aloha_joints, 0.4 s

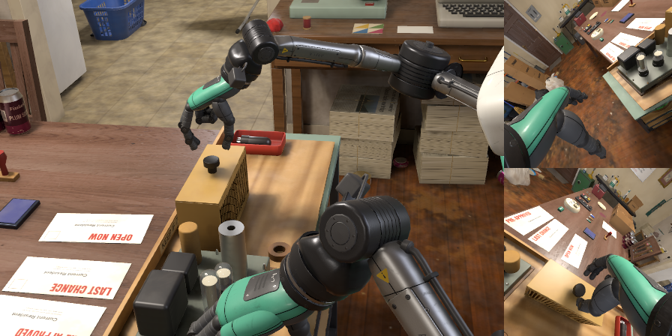R joints 121 42 -81 76 -106 77 -147, 714 -222 203, 1 1 -100, 100 2 1, 46, tips 15 16 124, 23 77 125, 6 77 125, -10 41 66, -22 40 59. L joints 115 81 -59 121 86 -93 38, 491 311 246, 0 0 -100, -100 0 0, 96, tips 15 12 123, 21 -106 124, 4 -106 125, -13 -107 122, -28 -104 102. Torso joints 98. Base. Camera 364 740 749, 23 -83 -51, -97 -23 -6
[2.013, 1.413, -1.022, 2.103, 1.504, -1.619, 0.666, 1.00, 0.015, 0.012, 0.123, 0.021, -0.106, 0.124, 0.004, -0.106, 0.125, -0.013, -0.107, 0.122, -0.028, -0.104, 0.102, 2.110, 0.731, -1.410, 1.319, -1.849, 1.336, -2.564, 0.48, 0.015, 0.016, 0.124, 0.023, 0.077, 0.125, 0.006, 0.077, 0.125, -0.010, 0.041, 0.066, -0.022, 0.040, 0.059, 0.098, 0.000, 0.000, 0.000]

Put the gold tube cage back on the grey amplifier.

[2.013, 1.412, -1.022, 2.104, 1.504, -1.620, 0.666, 1.00, 0.015, 0.012, 0.123, 0.021, -0.106, 0.124, 0.004, -0.106, 0.125, -0.013, -0.107, 0.122, -0.028, -0.104, 0.102, 2.092, 0.746, -1.414, 1.323, -1.858, 1.311, -2.571, 0.48, 0.015, 0.016, 0.124, 0.023, 0.077, 0.125, 0.006, 0.077, 0.125, -0.010, 0.041, 0.065, -0.021, 0.039, 0.060, 0.098, 0.000, 0.000, 0.000]
